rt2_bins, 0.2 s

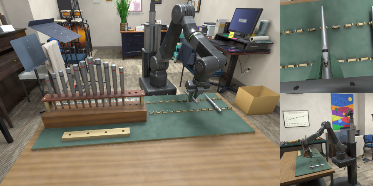R 541 32 94, -34 5 -94, 14 99 0, 16. Base. Camera 1214 -416 541, -85 19 -48, 22 98 0

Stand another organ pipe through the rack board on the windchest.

0 127 104 148 123 98 127 234 128 128 128
